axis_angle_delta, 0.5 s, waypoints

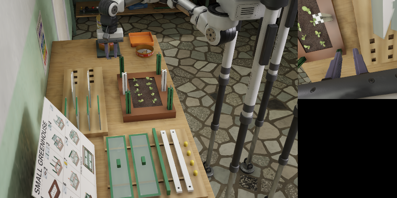R 706 -87 195, 0 1 -100, 100 -1 0, 26. Base. Camera 779 1312 1013, -14 -78 -61, -99 17 1

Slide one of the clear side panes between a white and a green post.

position: 13.8 14.7 -1.9; rotation: -0.49 -0.87 0.07 0.3
